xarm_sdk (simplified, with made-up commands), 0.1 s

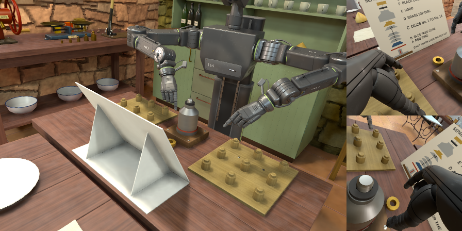R 509 -35 920, -11 19 -98, 82 57 1, 41, tips 13 2 104, 13 76 106, 5 37 62, -8 34 55, -18 33 50. L 498 215 920, -19 -50 -84, -94 35 0, 59, tips 13 9 104, 12 -88 104, 5 -37 62, -8 -34 55, -18 -33 50. Base. Camera 1342 441 1346, -78 -45 -45, -53 84 8
right.set_servo_cartesian([508.8, -35.0, 920.3, 179.2, -12.7, 124.7])
right.set_gripper_position(434)
right.move_thumb(12.6, 2.5, 104.5)
right.move_index(12.5, 75.5, 105.6)
right.move_middle(5.3, 36.9, 61.9)
right.move_ring(-7.9, 33.6, 54.9)
right.move_little(-18.1, 33.1, 50.1)
left.set_servo_cartesian([497.5, 214.7, 919.8, -179.8, -32.4, -110.5])
left.set_gripper_position(620)
left.move_thumb(12.9, 9.2, 103.6)
left.move_index(12.2, -87.7, 104.2)
left.move_middle(5.5, -36.6, 62.0)
left.move_ring(-8.1, -34.1, 55.3)
left.move_little(-17.8, -32.6, 49.8)
base.move(0.0, 0.0, 0.0)

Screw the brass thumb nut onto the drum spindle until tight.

right.set_servo_cartesian([539.8, -28.8, 881.7, 178.5, -8.3, 136.4])
right.move_thumb(12.6, 2.6, 104.5)
right.move_middle(5.3, 37.0, 61.5)
right.move_ring(-8.0, 33.5, 54.6)
right.move_little(-18.0, 33.1, 50.2)
left.set_servo_cartesian([497.3, 214.6, 920.1, -179.8, -32.4, -110.6])
left.set_gripper_position(618)
left.move_thumb(12.9, 9.3, 103.6)
left.move_index(12.2, -87.7, 104.4)
left.move_middle(5.5, -36.7, 61.8)
left.move_ring(-8.1, -34.1, 55.5)
left.move_little(-17.3, -32.6, 49.3)
